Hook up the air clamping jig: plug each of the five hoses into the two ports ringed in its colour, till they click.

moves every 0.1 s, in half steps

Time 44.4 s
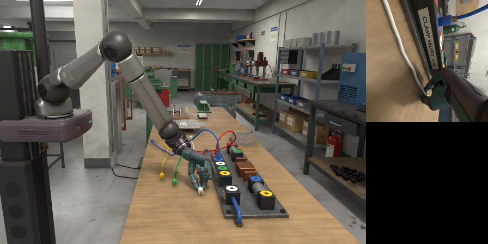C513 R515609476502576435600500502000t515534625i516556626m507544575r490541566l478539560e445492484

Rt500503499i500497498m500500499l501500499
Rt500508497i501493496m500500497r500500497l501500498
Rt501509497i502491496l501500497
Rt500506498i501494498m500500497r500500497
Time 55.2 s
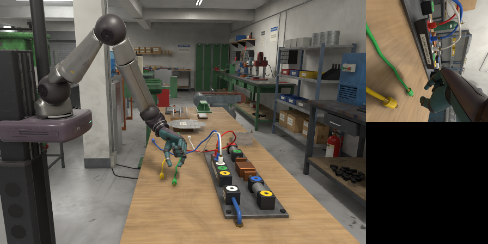C513 R493595493497571429600500497010t515529624i515564625m506544574r490540566l478539559e440479491

R495546502482488500500e540550508
R496532498
R496516500
R498502499501498498500
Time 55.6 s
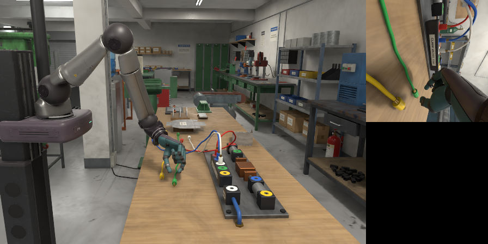C513 R492601493500567426600500500010t515529624i515564625m506544574r490540566l478539559e445485493

hold
hold
R498500499500500500500
R497502501
R497520501
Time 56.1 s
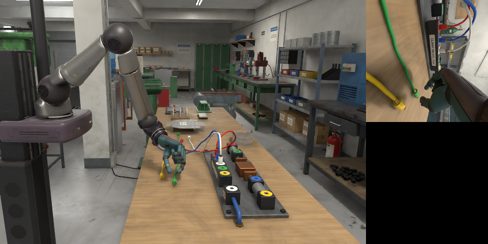C513 R492601493501567426600500501010t515529624i515564625m506544574r490540566l478539559e445486492

R497540501
R498544499
R498534499500502500500t500505500i500496500
R498520499
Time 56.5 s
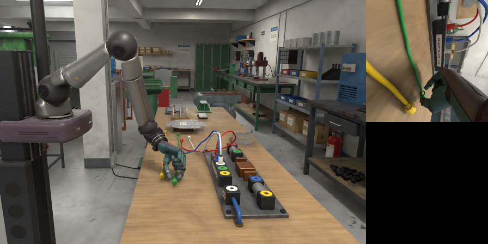C513 R492608493500567426600500500008t515530624i515563625m506544574r490540566l478539559e449491493

Rt500505500i501496500
R498504499t500504500i501496500
Rt500504500i501496500
Rt500504500i500496500
